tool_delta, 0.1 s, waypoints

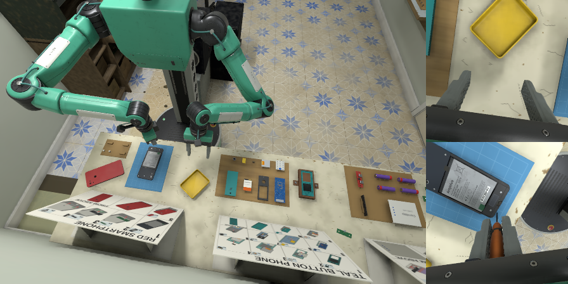R -284 843 473, 0 100 1, -45 -1 90, 15. L -75 833 400, -6 94 -34, -99 -1 16, 71. Base. Camera 1751, -1 88 48, 100 2 0

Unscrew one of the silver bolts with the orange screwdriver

R500500500500500500485 L500500500500500500500 B500500500
